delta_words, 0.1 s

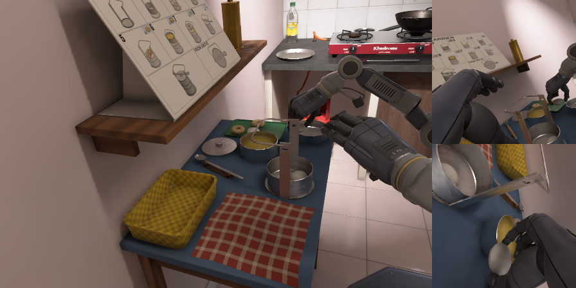R 223 484 905, -19 90 38, -92 -2 -40, 30, tips 15 16 124, 15 77 125, 6 44 67, -10 41 60, -22 40 55. L 231 318 491, -5 64 77, 40 72 -57, 96, tips 15 12 123, 21 -106 124, 4 -106 125, -13 -107 122, -28 -104 102. Base. Camera 590, -5 50 87, 99 10 0

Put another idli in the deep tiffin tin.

R right 28 up 7 near 45 tipaway 0 close 15t500506499i500494499m500500500r500500500l500500500 L right 0 tipaway 0 B500500500
